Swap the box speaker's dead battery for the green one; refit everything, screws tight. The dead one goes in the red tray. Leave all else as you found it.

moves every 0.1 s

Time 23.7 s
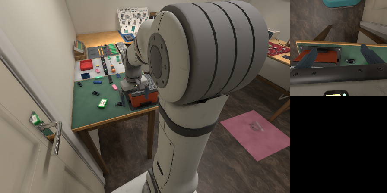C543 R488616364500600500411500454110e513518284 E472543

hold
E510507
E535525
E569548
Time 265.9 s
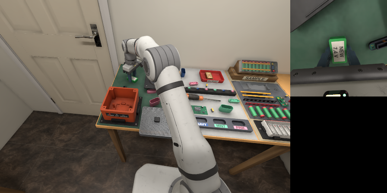C548 R480644417500600500446500416038e511558334 E508548

R500500500500500500493
hold
R500499500500500500493
R500499500500500500504
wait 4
R500491500
R500480500
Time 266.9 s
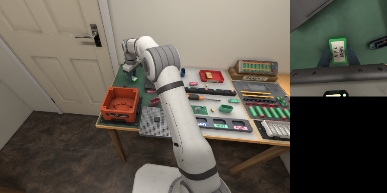C548 R480643417500600500446500416037e511558334 E508548

R500464500
R500454499
R499450494500502500500
R498454488500506499500
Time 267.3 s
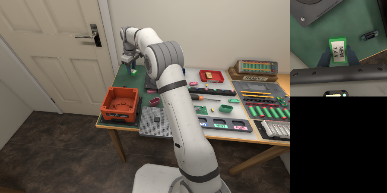C548 R480626416499600500446500416037e512553330 E508548

R498468484500517499500
R497483483500527500500
R497494480499532501500
R496497477499533500500
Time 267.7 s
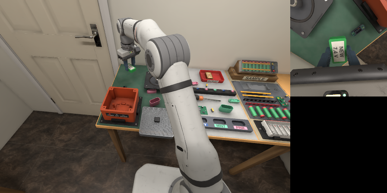C548 R479617409500600500421500438037e513546324 E508548

R496498475500533500500
R496499474500533500500
R496499474500533500500
R496499474500533500500
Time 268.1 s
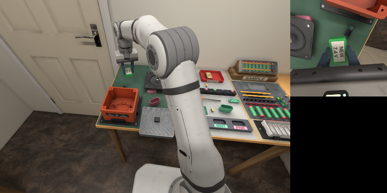C548 R477617399500600500402500481037e513539316 E508548

R496500474500534500500
R496499474500534500500
R495499474499533500500
R495499474499533501500
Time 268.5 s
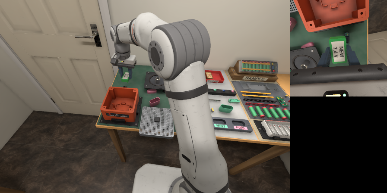C548 R475617388500600500404500529037e514533308 E508548

R496499474500533500500
R496499474500533500500
R496499474500533500500
R496500474500534500500
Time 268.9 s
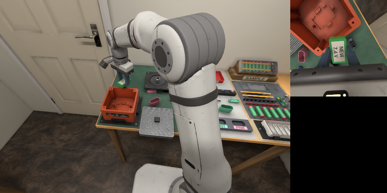C548 R473617377500600500428500570037e516529301 E508548

R496499474500534500500
R496499474500533500500
R496500475500533500500
R496501477500533500500
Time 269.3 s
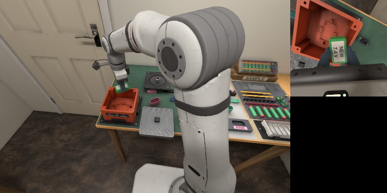C548 R471617367500600500469500595037e517525294 E508548

R496504479499533501500
R497509482499531501500
R498523484500521500500
R498535487500510500500
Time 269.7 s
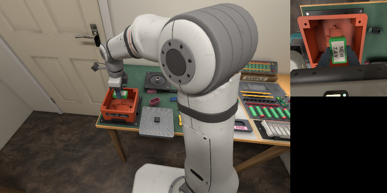C548 R469622359500600500509500600037e517524290 E508548

R499535492
R500525497
R500513499
hold
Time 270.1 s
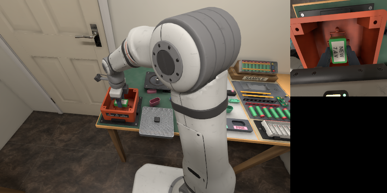C548 R469633357500600500512500599037e515525293 E508548

hold
hold
R500504500
R500509500500500499500
R500512500
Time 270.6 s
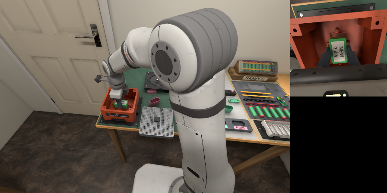C548 R469634357500600500512500599037e514526294 E508548

R500511500
R500509500
R501508500
R500505500
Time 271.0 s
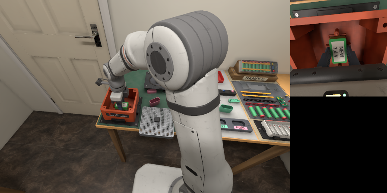C548 R469639357500600500512500599037e513527295 E508548

hold
hold
hold
R500500500500500500510
hold
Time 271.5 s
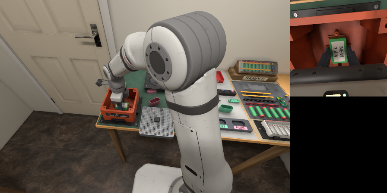C548 R469640357500600500512500599037e513527296 E508548

hold
hold
hold
hold
R500497500
